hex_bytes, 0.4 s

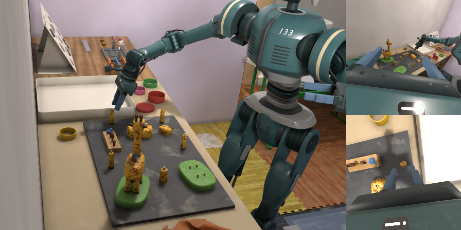R -159 748 1470, -32 94 -11, -34 -1 94, 36. L 425 442 1053, -95 7 30, 30 13 94, 110. Base. Camera 845, 4 46 88, 100 -9 0

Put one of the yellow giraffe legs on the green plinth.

8147FA9CE800800800ACE800800800800800800000800800800
